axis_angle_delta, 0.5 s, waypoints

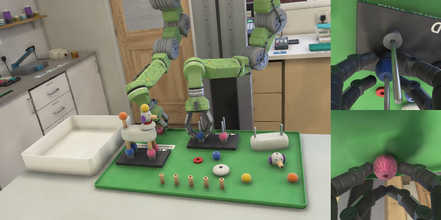R 318 -222 35, -49 9 -87, -18 -98 0, 29, tips 19 -23 146, 18 22 146, -18 7 147, -18 -6 147. L 409 -25 55, 26 4 -97, -16 99 0, 24, tips 18 20 147, 18 -20 147, -18 -21 147, -18 21 146. Base. Camera 1462 265 647, -85 -34 -40, -31 94 -15

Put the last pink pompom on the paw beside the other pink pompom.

right position: 0.1 0.2 0.7; gripper: 1.1; thumb: 0.0 1.3 -0.5; index: 0.0 -2.0 -0.7; middle: 0.0 -2.2 -1.2; ring: 0.0 2.1 -1.2
left position: 0.0 0.0 4.3; gripper: 2.4; thumb: 0.0 0.0 0.1; index: 0.0 0.0 0.0; middle: 0.0 -0.1 0.0; ring: 0.0 0.0 0.0
base: 0.0 0.0 0.0
